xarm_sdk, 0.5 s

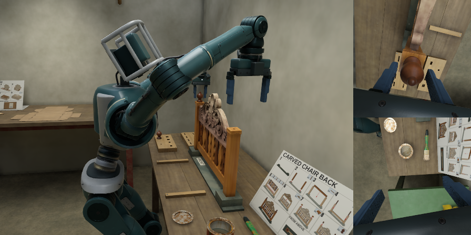R 400 -369 1261, 0 0 -100, 99 17 0, 110. L 488 482 1106, 0 0 -100, -100 0 0, 54. Base. Camera 42 -1113 1419, 18 95 -27, 98 -18 2
right.set_servo_cartesian([399.8, -369.2, 1261.3, 179.9, 0.1, 99.7])
right.set_gripper_position(849)
left.set_servo_cartesian([487.6, 482.5, 1105.6, 179.9, 0.2, -89.8])
left.set_gripper_position(413)
base.move(0.0, 0.0, 0.0)

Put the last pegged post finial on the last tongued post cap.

right.set_servo_cartesian([399.7, -369.3, 1261.1, 179.9, 0.1, 99.7])
left.set_servo_cartesian([485.0, 488.9, 1155.3, 180.0, 0.3, -89.8])
left.set_gripper_position(437)
base.move(-0.2, 0.3, 0.0)
